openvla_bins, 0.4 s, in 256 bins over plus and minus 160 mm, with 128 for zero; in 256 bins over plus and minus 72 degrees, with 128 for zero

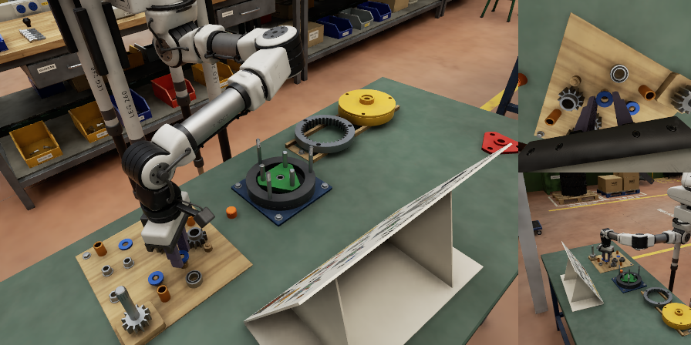R -156 161 702, 8 77 63, -18 63 -76, 29. Base. Camera 591, -8 -77 -63

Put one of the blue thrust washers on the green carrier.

157 73 117 128 128 128 39 128 128 128
